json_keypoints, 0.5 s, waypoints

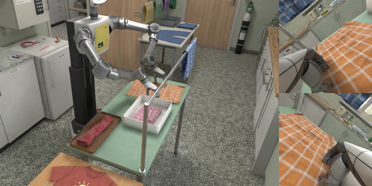R 655 -146 837, 2 0 -100, 99 10 2, 37, tips 14 20 134, 24 72 136, 7 74 135, -12 75 131. L 629 102 836, 2 0 -100, -100 -10 -2, 39, tips 14 -20 134, 25 -75 135, 7 -74 135, -12 -75 131. Base. Camera 1168 -1698 1847, -32 80 -51, 92 40 4
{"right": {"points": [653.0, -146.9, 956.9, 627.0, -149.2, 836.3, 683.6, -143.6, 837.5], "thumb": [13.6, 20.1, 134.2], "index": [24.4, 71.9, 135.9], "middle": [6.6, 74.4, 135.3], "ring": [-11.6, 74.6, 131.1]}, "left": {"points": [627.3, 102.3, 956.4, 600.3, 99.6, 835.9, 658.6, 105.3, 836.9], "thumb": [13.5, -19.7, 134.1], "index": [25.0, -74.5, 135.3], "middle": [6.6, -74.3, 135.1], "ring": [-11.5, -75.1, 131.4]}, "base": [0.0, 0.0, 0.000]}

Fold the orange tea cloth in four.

{"right": {"points": [652.4, -147.1, 952.8, 636.6, -148.2, 832.3, 674.9, -144.8, 833.4], "thumb": [14.9, 28.4, 134.3], "index": [24.4, 58.5, 135.0], "middle": [6.6, 64.8, 135.4], "ring": [-11.6, 64.9, 131.1]}, "left": {"points": [627.8, 102.5, 952.6, 609.8, 100.8, 832.1, 651.9, 104.6, 833.1], "thumb": [14.8, -27.6, 134.3], "index": [25.0, -64.9, 135.4], "middle": [6.6, -64.7, 135.1], "ring": [-11.5, -65.4, 131.4]}, "base": [0.2, 0.0, 0.000]}
